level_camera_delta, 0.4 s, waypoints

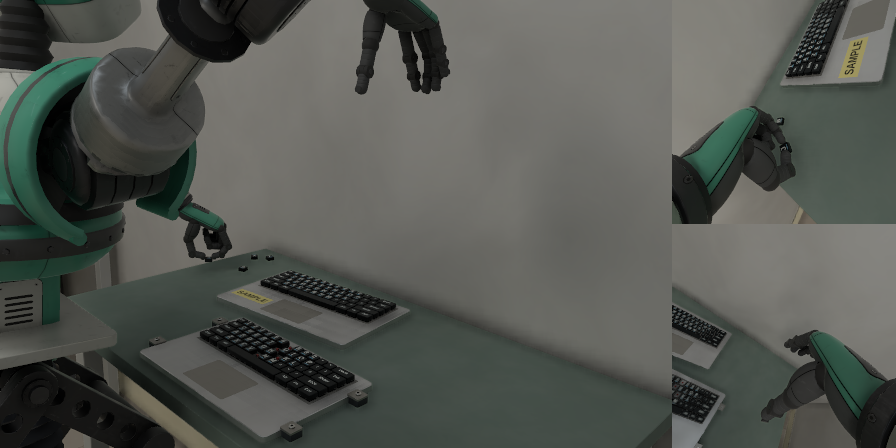R 77 47 890, 0 100 0, 72 0 69, 96, tips 15 -12 123, 21 106 124, 4 106 125, -13 107 122, -28 104 102. L -275 473 1393, 2 100 1, -99 2 -14, 5, tips 17 -31 106, 18 -58 108, 7 -43 70, -10 -40 63, -21 -39 57. Base. Camera 500, 1 26 96, 100 -2 0

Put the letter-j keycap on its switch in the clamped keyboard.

R500500500 L565484351500536501498t500499499i500502499m500500500r500500500l500500499 B500500500
